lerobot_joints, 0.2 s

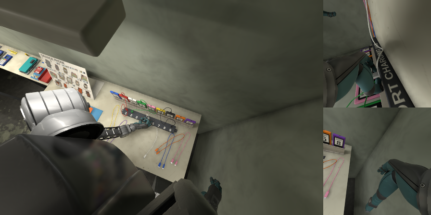R joints -54 12 4 142 5 -51 9, 252 -267 258, -1 0 -100, 100 0 -1, 96, tips 15 -12 123, 21 106 124, 4 106 125, -13 107 122. L joints -36 14 -14 68 13 49 -79, 232 282 47, 83 45 -32, -50 86 -8, 11, tips 18 -28 107, 17 -66 109, 7 -43 75, -10 -40 66. Torso joints 697. Base. Camera 191 42 972, 19 25 -95, 80 -59 0
{"right_j1.pos": -54.3, "right_j2.pos": 12.4, "right_j3.pos": 3.9, "right_j4.pos": 141.9, "right_j5.pos": 4.8, "right_j6.pos": -51.4, "right_j7.pos": 9.3, "right_grip.pos": 100, "right_thumb_x.pos": 14.9, "right_thumb_y.pos": -12.0, "right_thumb_z.pos": 123.1, "right_index_x.pos": 21.1, "right_index_y.pos": 105.6, "right_index_z.pos": 124.2, "right_middle_x.pos": 3.9, "right_middle_y.pos": 106.3, "right_middle_z.pos": 125.3, "right_ring_x.pos": -12.5, "right_ring_y.pos": 106.7, "right_ring_z.pos": 121.6, "left_j1.pos": -36.0, "left_j2.pos": 14.5, "left_j3.pos": -14.3, "left_j4.pos": 67.6, "left_j5.pos": 13.3, "left_j6.pos": 48.9, "left_j7.pos": -78.7, "left_grip.pos": 12, "left_thumb_x.pos": 18.4, "left_thumb_y.pos": -28.3, "left_thumb_z.pos": 107.1, "left_index_x.pos": 17.3, "left_index_y.pos": -65.6, "left_index_z.pos": 108.6, "left_middle_x.pos": 6.6, "left_middle_y.pos": -43.3, "left_middle_z.pos": 74.6, "left_ring_x.pos": -9.8, "left_ring_y.pos": -39.8, "left_ring_z.pos": 66.5, "t1.pos": 696.6, "forward.pos": 0.0, "left.pos": 0.0, "turn_left.pos": 0.0}

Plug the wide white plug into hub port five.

{"right_j1.pos": -54.2, "right_j2.pos": 12.5, "right_j3.pos": 3.9, "right_j4.pos": 141.8, "right_j5.pos": 4.8, "right_j6.pos": -51.4, "right_j7.pos": 9.3, "right_grip.pos": 100, "right_thumb_x.pos": 14.9, "right_thumb_y.pos": -12.0, "right_thumb_z.pos": 123.1, "right_index_x.pos": 21.1, "right_index_y.pos": 105.6, "right_index_z.pos": 124.2, "right_middle_x.pos": 3.9, "right_middle_y.pos": 106.3, "right_middle_z.pos": 125.3, "right_ring_x.pos": -12.6, "right_ring_y.pos": 106.7, "right_ring_z.pos": 121.6, "left_j1.pos": -40.0, "left_j2.pos": 13.5, "left_j3.pos": -13.3, "left_j4.pos": 72.1, "left_j5.pos": 14.2, "left_j6.pos": 46.6, "left_j7.pos": -79.9, "left_grip.pos": 6, "left_thumb_x.pos": 18.2, "left_thumb_y.pos": -29.5, "left_thumb_z.pos": 106.8, "left_index_x.pos": 18.3, "left_index_y.pos": -57.9, "left_index_z.pos": 104.7, "left_middle_x.pos": 6.6, "left_middle_y.pos": -43.3, "left_middle_z.pos": 74.7, "left_ring_x.pos": -9.8, "left_ring_y.pos": -40.0, "left_ring_z.pos": 65.7, "t1.pos": 696.7, "forward.pos": 0.0, "left.pos": 0.0, "turn_left.pos": 0.0}
